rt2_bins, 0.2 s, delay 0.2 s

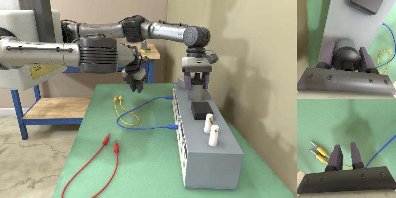R 434 143 898, 11 33 -94, 95 -32 1, 22. L 694 -25 987, 8 -24 -97, -95 -32 0, 52. Base. Camera 660 -810 1253, -16 91 -39, 98 18 1

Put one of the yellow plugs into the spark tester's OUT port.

0 112 130 126 128 128 158 196 128 128 128 128 128 128 141 128 128 128
